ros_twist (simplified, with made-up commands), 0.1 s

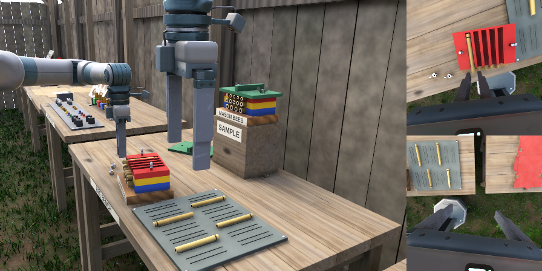R 482 -361 322, 0 0 -100, 0 -100 0, 128. L 455 259 114, 0 0 -100, 1 -100 0, 21. Base. Camera 316 -871 495, 34 90 -28, 94 -35 2

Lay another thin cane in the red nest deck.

right_twist: {linear: {x: 0.000, y: 0.000, z: 0.000}, angular: {x: 0.00, y: 0.00, z: 0.00}}
right_gripper: {position: 0.128}
left_twist: {linear: {x: 0.122, y: -0.177, z: 0.110}, angular: {x: 0.00, y: -0.01, z: 0.10}}
left_gripper: {position: 0.024}
cmd_vel: {linear: {x: 0.000, y: 0.000}, angular: {z: 0.00}}
